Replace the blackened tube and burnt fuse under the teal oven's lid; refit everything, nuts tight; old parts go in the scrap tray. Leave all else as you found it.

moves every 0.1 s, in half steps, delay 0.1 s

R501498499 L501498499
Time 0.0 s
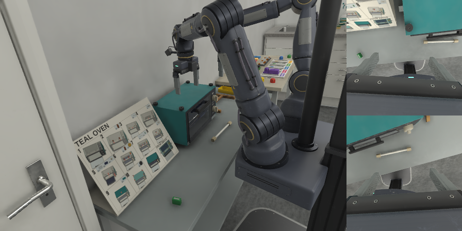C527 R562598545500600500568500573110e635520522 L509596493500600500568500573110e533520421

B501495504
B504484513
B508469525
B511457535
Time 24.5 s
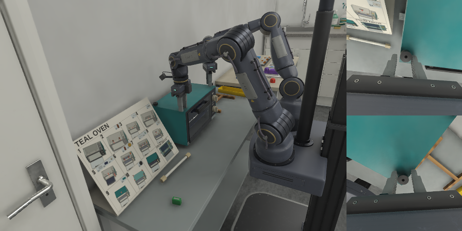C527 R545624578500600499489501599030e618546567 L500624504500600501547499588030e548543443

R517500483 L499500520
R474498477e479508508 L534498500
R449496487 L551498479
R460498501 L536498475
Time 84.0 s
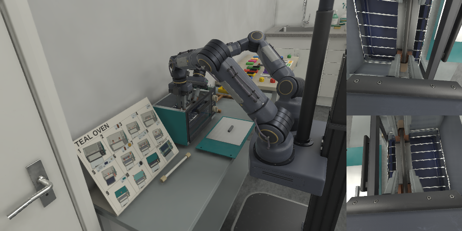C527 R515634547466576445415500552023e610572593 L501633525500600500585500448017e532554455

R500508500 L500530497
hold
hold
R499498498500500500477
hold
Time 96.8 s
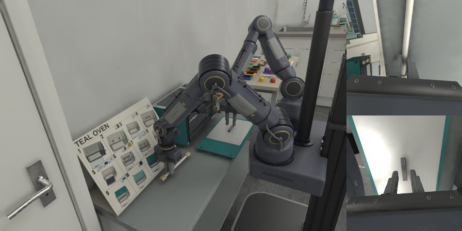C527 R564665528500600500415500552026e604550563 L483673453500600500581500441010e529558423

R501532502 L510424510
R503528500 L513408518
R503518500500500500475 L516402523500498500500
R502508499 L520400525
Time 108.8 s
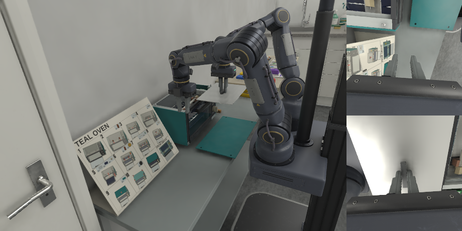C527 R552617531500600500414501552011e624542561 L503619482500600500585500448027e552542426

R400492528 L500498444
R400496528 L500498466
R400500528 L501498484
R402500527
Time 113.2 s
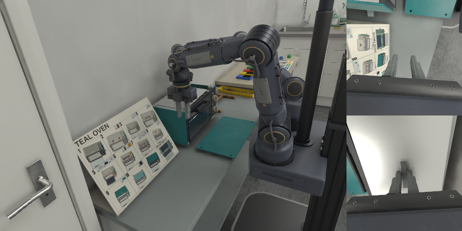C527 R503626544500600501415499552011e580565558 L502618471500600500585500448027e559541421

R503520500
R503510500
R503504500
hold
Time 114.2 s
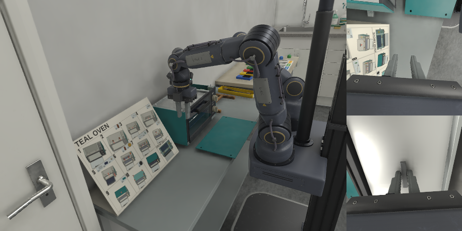C527 R502630544499600499415500552026e580566560 L502618471500600500585500448027e559541421

R503498500
hold
hold
R503486500 L504502499500500500540
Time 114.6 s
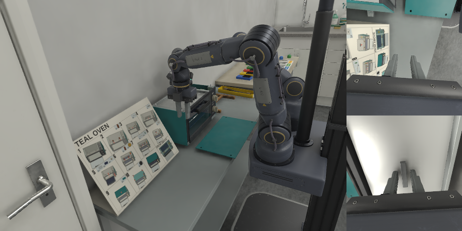C527 R502630544500600500415500552026e580566559 L502618471500600500585500448027e559541421

R503470500 L507506500500500500540
R507444500e504492495 L510512500502500499540
R517430500500500500540e513484498 L514516502502500499540
R551444503498500501540e545464515 L519524503502500499540
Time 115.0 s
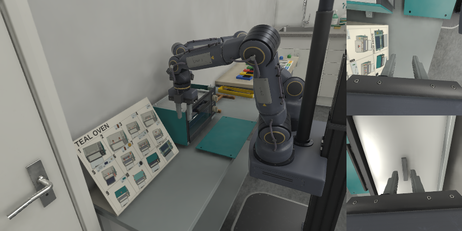C527 R504619544500600500415500553026e581564559 L504621472501600500585499448050e560541421

R586470504498500501540e579448533 L524530503503500500535
R605486507497500502540e597446537 L529538504504500499500
R608494505497500502538e602452531 L529542504503500498500
R608500505496500501500 L529546504503500498500
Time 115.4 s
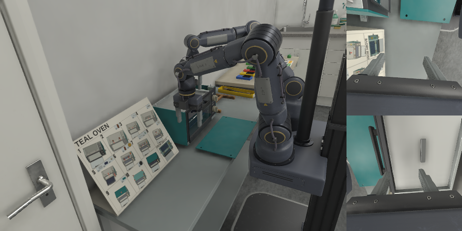C527 R521615545498600498415499552066e596555564 L509628472502600503585500448085e561540420

R608500505496500501500 L532546504503500498500
R607500506496500501500 L532544504505500497500
R608504508496500501500 L532546504
R605516510495500503500 L532546504504500499500
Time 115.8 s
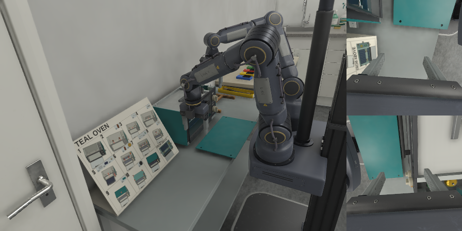C527 R545616547497600495415499553086e619546567 L515639473504600505585499448085e560541421

R600528513495500503500 L532546504506500498500
R592546516496498501500 L532546504
R579560523496498501500 L531546503503500498500
R566574527496500501500 L529546504503500498500
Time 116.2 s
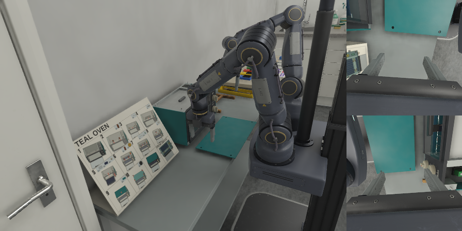C527 R565624550495600492415499552086e641541561 L522649474505600508585500448085e557541421

R557584529497500502500 L532546504505500497500
R547586528497500502500 L532544504
R545590530497500502500 L531544503503500498500
R542590529497500502500 L524540503504502499500
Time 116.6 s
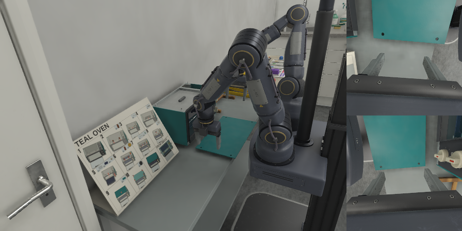C527 R577643556493599489415500552086e646540559 L529660475507599511585500448085e552543424

R541588527 L518536502504502499500
R532584521498500501500 L514530502502500499500
R522578514 L508524501
R512558506 L504516499
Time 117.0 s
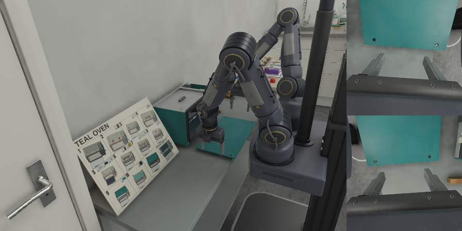C527 R584662562492599487415500552086e641544567 L532667476508599513585500447085e546545426

R506534501 L503508498
R502514499 L500502497e494506495
hold
hold
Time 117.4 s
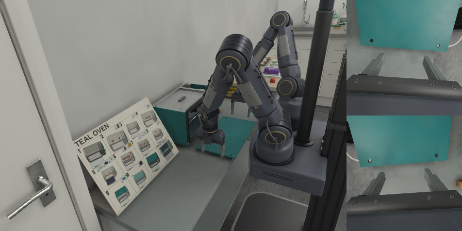C527 R585669562492599487415500552086e635547573 L532669476508599513585500447085e543546427

hold
R502508499 L501508502
R500518497500498500500 L501520502
R498526494 L502528503
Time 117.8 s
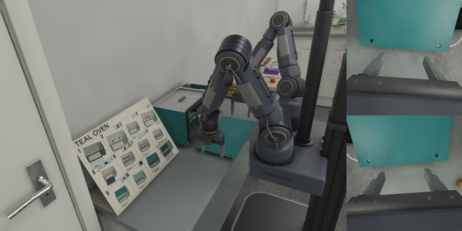C527 R585671562492599487415500552086e635548573 L532671476508599513585500447085e542547427

R496528491 L505528507
R495518486 L510518510
R493506483 L512506514
R491500484 L510500515
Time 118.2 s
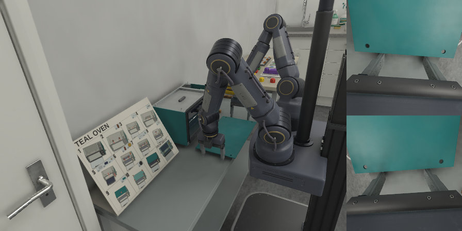C527 R584676560492599487414500552086e628550576 L534676478508599513585500447085e537550433

R491498484 L509498513
L510500515
R491498484497498502500 L510498515
R491492484 L510492515
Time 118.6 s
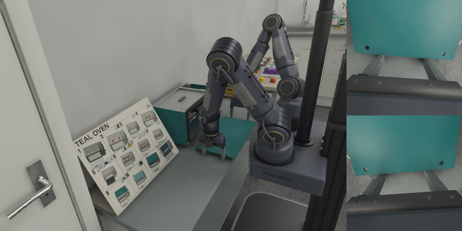C527 R584675560493599489415500552086e627550576 L534676478507599511585500448085e537549434

R491484484 L509484516
R491478484 L509478516
R491478484 L510476515
R490474485 L509474516
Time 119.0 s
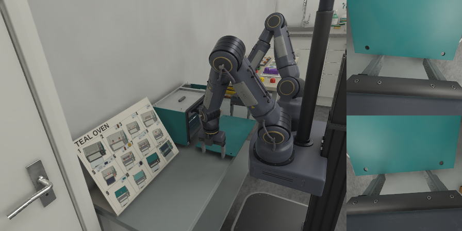C527 R584673560493599489415500552086e629549574 L534673478507599511585499448085e539548433

R490470485 L509472516
R490474482 L509476516
R491482484 L510482515
L509488516
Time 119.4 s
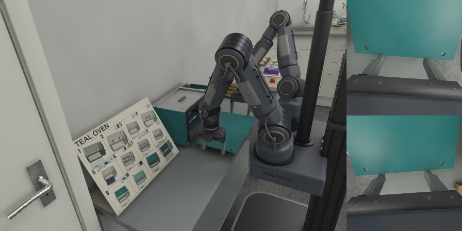C527 R584668560494599489415500552086e633547572 L534668478507599510585499448085e543546429

L509494516
hold
hold
R491484484 L510484515
R491470484 L510470515
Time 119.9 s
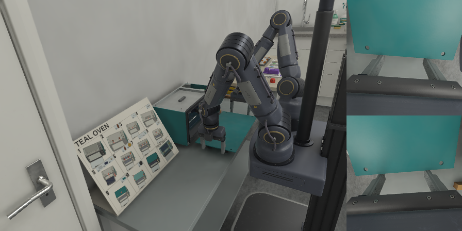C527 R584667560494599489415501552086e635546571 L534667478507599510585499448085e545545428

R491446484 L510446515
R491426484 L510424515
R493410483 L512410514
R493400483 L510400515
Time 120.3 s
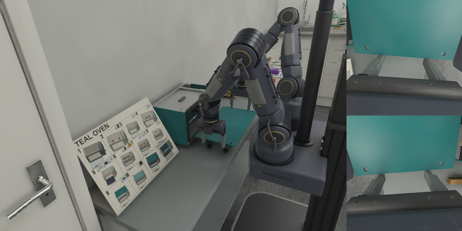C527 R584655560493599489415500552086e646541561 L534655478507599511585499448085e558541422

R493398483 L510398515
R491400484 L509400516
R483400490 L502400520
R472404495 L492404527
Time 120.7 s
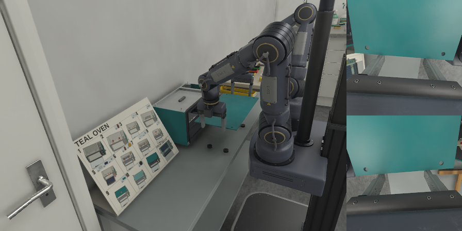C527 R584636560493599489415500552086e654539551 L534636478507599511585500448085e569539417

R450426508 L470426541
R427450522 L447450554
R412474532 L431472563
R409490534 L428490565
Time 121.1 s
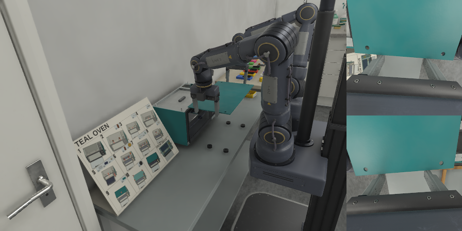C527 R575621565493599489415500552086e652539553 L525621484507599510585500448085e567539418

R411496533 L428496565508502497500
R411496533 L428496565
R409496534 L427496566
R409496534e423538554 L430496564
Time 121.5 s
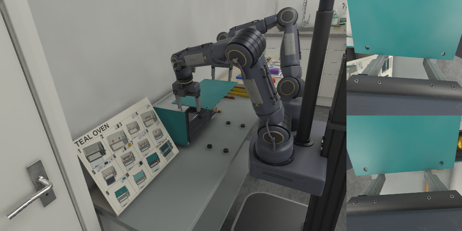C527 R557620576494599489415501552086e636544567 L507620495508599511585499448085e549543428

R409496534e422544549 L430494564
R412496532 L431496563
R424498524 L443498555
R442500514 L460500545
